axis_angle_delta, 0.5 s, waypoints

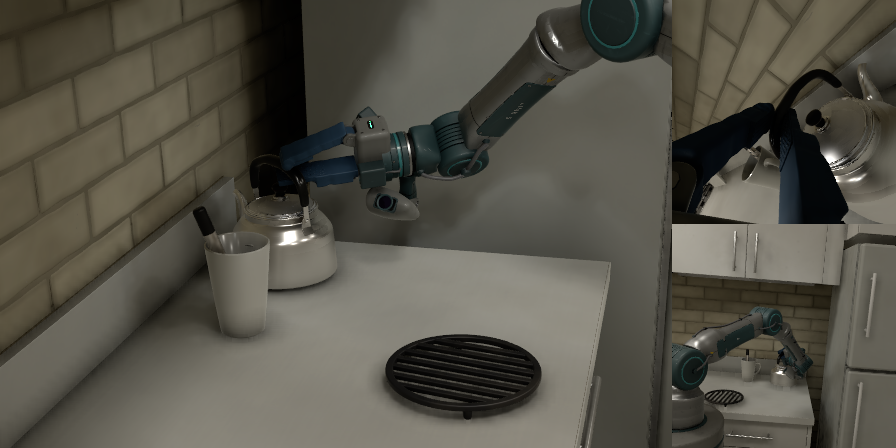R 346 790 158, -41 91 -9, 37 7 -93, 14. Camera -1056 277 625, 90 28 -34, 29 -96 -3

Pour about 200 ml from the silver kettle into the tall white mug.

position: -0.2 -0.5 3.2; rotation: 0.84 -0.54 0.04 0.7; gripper: 0.0
